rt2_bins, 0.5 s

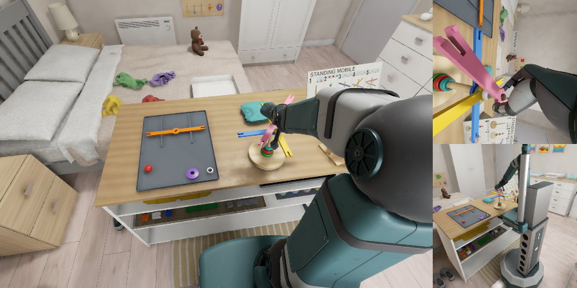R 539 -116 1028, 39 -60 -70, 85 53 2, 22, tips 15 20 125, 15 71 126, 6 44 67. Base. Head -5 50. Camera 17 166 1525, 64 -6 -77, -10 -100 0

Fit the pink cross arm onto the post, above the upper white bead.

0 128 128 111 134 133 125 236 128 125 129 128 132 129 128 128 129 128 128 128 128 128
